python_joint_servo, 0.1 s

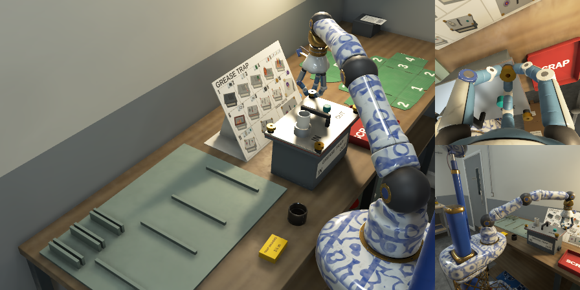R joints 38 57 -11 39 10 85 95, 527 -419 192, 1 0 -100, -77 -64 -1, 22, tips 0 -19 145, 19 8 145, -14 9 145. Torso joints 579. Base. Camera -134 973 1057, 50 -64 -59, -79 -61 -1
arm.servo_j([0.671, 0.991, -0.192, 0.672, 0.169, 1.484, 1.659])
arm.gripper.move(0.022)
arm.move_thumb(0.000, -0.019, 0.145)
arm.move_index(0.019, 0.008, 0.145)
arm.move_middle(-0.014, 0.009, 0.145)
torso.move(0.579)
base.move(0.000, 0.000, 0.000)

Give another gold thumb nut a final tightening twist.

arm.servo_j([0.667, 0.991, -0.204, 0.674, 0.172, 1.476, 1.708])
arm.gripper.move(0.007)
arm.move_thumb(0.000, 0.002, 0.134)
arm.move_index(-0.010, -0.002, 0.127)
arm.move_middle(0.003, -0.009, 0.131)
